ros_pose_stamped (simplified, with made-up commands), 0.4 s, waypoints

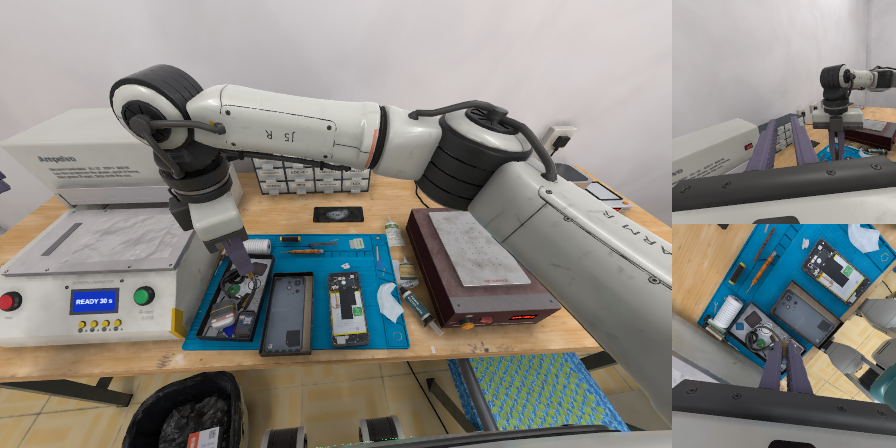R 391 136 153, 0 1 -100, -90 -44 -1, 9. L 378 344 354, 73 -68 0, -68 -73 0, 24. Base. Head -5 46. Camera 151 -7 487, 69 -6 -72, -9 -100 0
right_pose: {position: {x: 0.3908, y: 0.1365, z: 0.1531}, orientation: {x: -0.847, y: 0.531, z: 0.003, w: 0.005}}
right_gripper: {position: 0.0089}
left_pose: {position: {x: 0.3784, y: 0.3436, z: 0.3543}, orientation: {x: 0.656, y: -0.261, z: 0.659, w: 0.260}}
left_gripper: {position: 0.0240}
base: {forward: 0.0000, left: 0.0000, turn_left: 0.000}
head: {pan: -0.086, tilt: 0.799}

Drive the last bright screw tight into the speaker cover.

right_pose: {position: {x: 0.3899, y: 0.1374, z: 0.1530}, orientation: {x: -0.848, y: 0.531, z: 0.002, w: 0.005}}
right_gripper: {position: 0.0000}
left_pose: {position: {x: 0.3775, y: 0.3446, z: 0.3543}, orientation: {x: 0.655, y: -0.260, z: 0.660, w: 0.260}}
base: {forward: 0.0000, left: 0.0000, turn_left: -0.035}
